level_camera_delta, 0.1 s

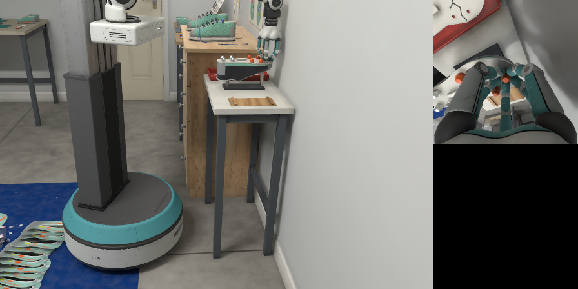R 257 411 1830, 0 100 0, 27 0 -96, 17, tips 0 -16 145, 16 -5 145, 10 14 145, -10 13 146, -16 -5 146. Camera 1379, 1 43 90, 100 -3 0

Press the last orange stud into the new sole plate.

R500500500500500500501t500500500i500499500m500500500r500500500l500500500
